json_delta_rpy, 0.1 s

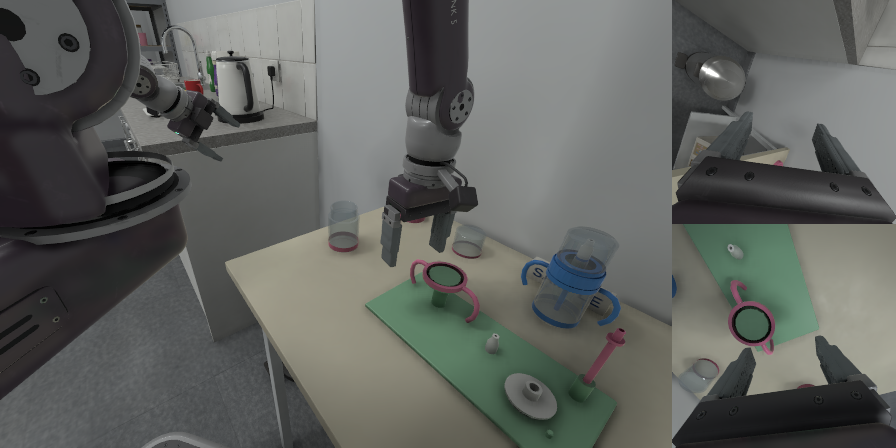R 333 -433 113, 0 1 -100, -64 77 0, 84. L 559 47 193, 69 -24 -68, 64 -24 73, 84. Base. Camera -95 -421 399, 83 23 -51, 27 -96 0

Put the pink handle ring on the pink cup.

{"right": {"position": {"x": 1.3, "y": -16.1, "z": -2.5}, "rotation": {"roll": 0.0, "pitch": 0.1, "yaw": 1.9}}, "left": {"position": {"x": 1.1, "y": -19.2, "z": -6.6}, "rotation": {"roll": 3.2, "pitch": -4.2, "yaw": -6.4}}}
